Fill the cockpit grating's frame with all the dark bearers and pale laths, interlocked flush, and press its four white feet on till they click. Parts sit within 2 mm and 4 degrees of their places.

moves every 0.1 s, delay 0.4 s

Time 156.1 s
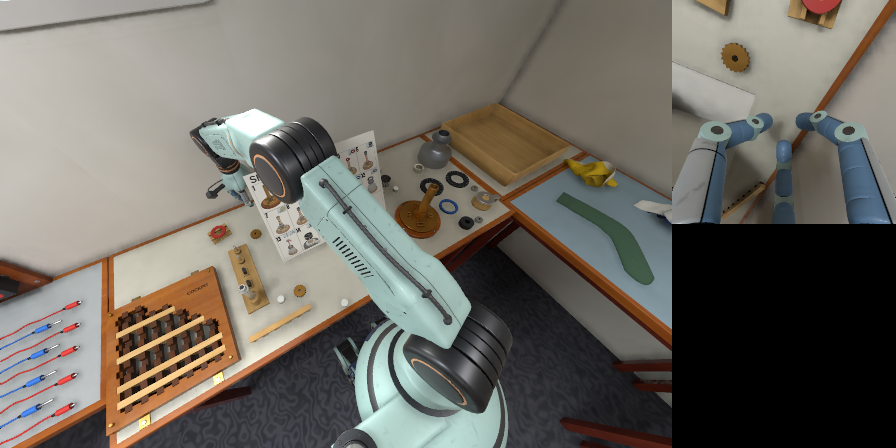C556 R430649381502600507460494592030t500477647i520512646m480511647e489556320

R554503529500503501500
R554505530500504501500
R553506530500504500500
R553507531500504500500
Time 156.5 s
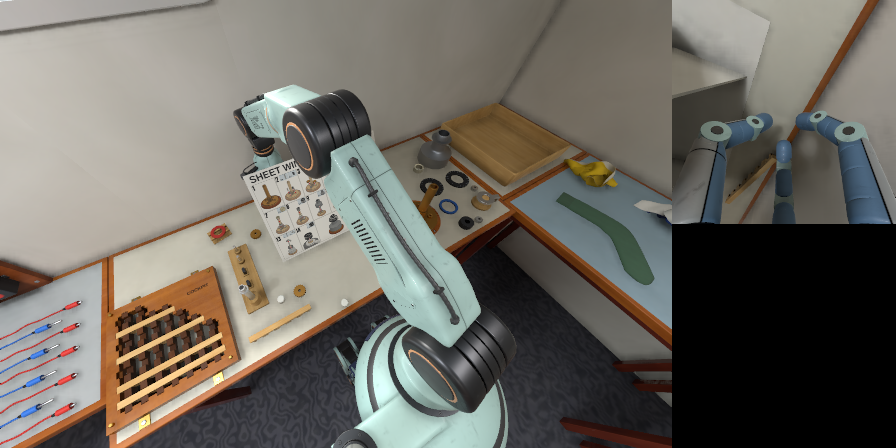C556 R453646395500600508462492592030t500477647i520512646m480511647e501550326

R551508532500504501500
R550510534500504501500
R549514536499504500500
R544518533498504499500
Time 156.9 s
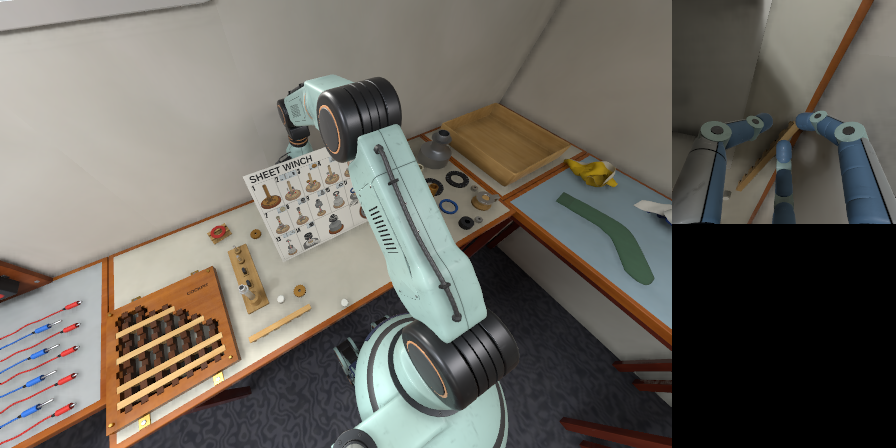C556 R477649408499600508468493594030t500477647i520512646m480511647e512551333

R529520522499503500500
R513517510502502500500
R503510503
R500503500501500500500
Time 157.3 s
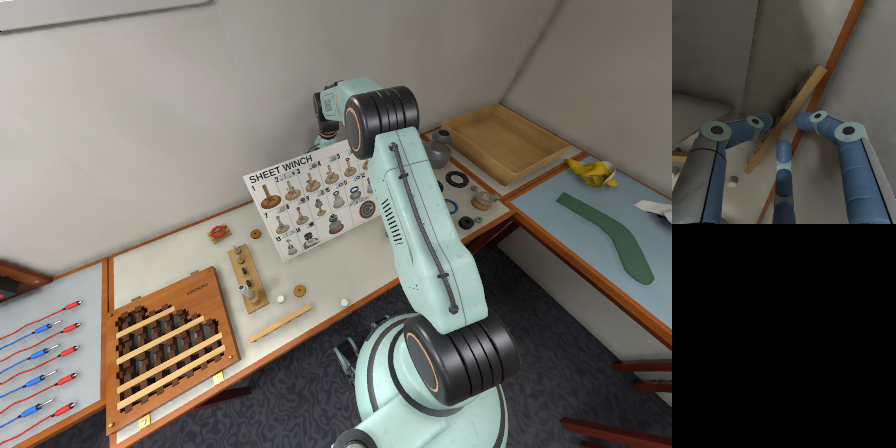C556 R498654423498600506474494596030t500477647i520512646m480511647e521563342

hold
R500500500
R499502500
R498508500500499500500
